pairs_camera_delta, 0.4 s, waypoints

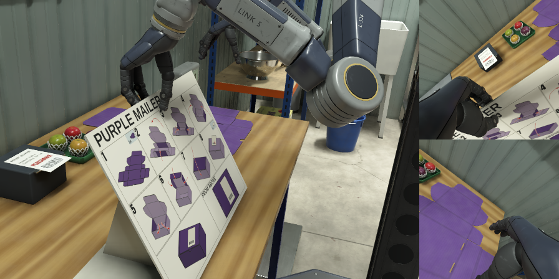R 31 -249 1348, -5 92 38, -93 -19 32, 96, tips 15 -12 123, 21 106 124, 4 106 125, -13 107 122, -28 104 102. L -96 -64 791, 15 94 32, 94 -3 -34, 12, tips 15 -34 124, 21 -59 125, 4 -61 125, -12 -58 122, -28 -60 109. Base. Camera 1280, 6 -92 -38

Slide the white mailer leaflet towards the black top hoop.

R: position x=+0 y=+0 z=+0 rotation rx=+0.0 ry=+0.0 rz=+0.1 | L: position x=+0 y=+0 z=+0 grip=-12 thumb thumb_x=+0 thumb_y=-6 thumb_z=+0 index index_x=+0 index_y=+8 index_z=+0 middle middle_x=+0 middle_y=+6 middle_z=+0 ring ring_x=+0 ring_y=+7 ring_z=+0 little little_x=+0 little_y=-1 little_z=+0
